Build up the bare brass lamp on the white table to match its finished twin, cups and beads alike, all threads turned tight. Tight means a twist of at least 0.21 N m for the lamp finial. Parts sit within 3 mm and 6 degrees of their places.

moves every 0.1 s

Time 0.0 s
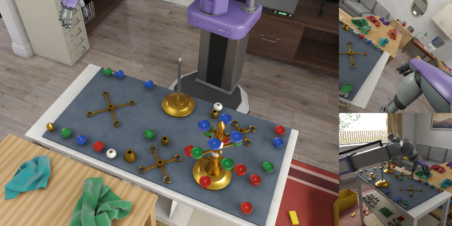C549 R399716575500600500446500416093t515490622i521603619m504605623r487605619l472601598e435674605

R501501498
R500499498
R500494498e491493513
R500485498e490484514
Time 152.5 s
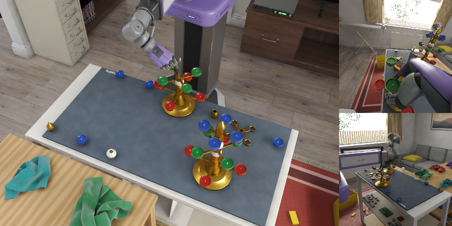C549 R505739528537587533567499426018t516518622i515569623m507533570r492529564l483531557e477697549

hold
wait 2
Rt500508499i501493499r500500499
R501502499501501500500t499500500i500499500r500500501
Rt500499500i500501500r499500500
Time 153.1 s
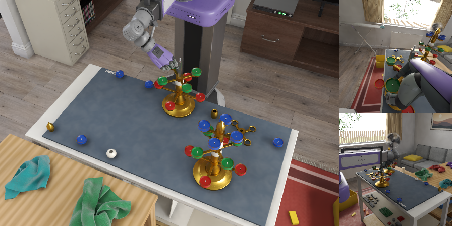C549 R505739528537587533567500426019t515517622i515570623m507533570r492529565l483531557e477697550

Rr500500499
R500502498t500499500i500501500r500500499
R499500498500501500500t500499500i500501500
R491493495500504500500t500495500i500505500m500500501r500500501l500500501
R481485490500508500500t500493500i500511500m500500503r500500503l499501504
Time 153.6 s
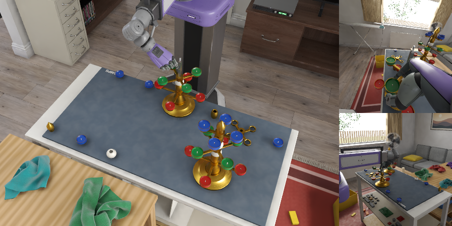C549 R504738527538587532566500425023t515515622i515573623m507533570r492529565l483531557e477696550

R465480482500518500500t500493500i500512500m500502511r500499506l500500506
R452480476500528500500t500497500m500502509r499501509l500500509
R442484470500537500500i500504500m500503509l500500506
R440491465500540500500t500501500m500502508r499502505l500501504
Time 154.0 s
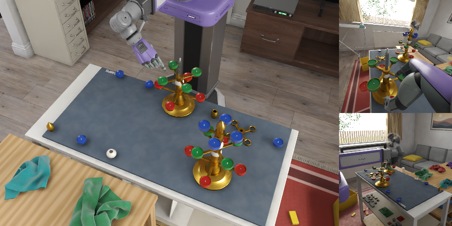C549 R489730519546587519539500408036t515509622i515585623m507535580r491529574l482531565e466690552

R444502457500539500500l500501502
R449512449500535500500r500501502l500501502
R458523443500528500500r500501502l500501502
R465531440500523501500
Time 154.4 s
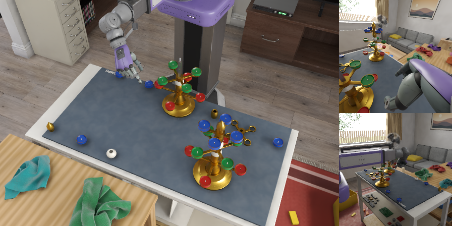C549 R470732501551586498496500400036t515509622i515585623m507536586r491531577l482532568e457692548

R473537439500519501500l500500503
R477541438500516501500
R479543438499514501500l500500501
R479544439499513501500l500500501
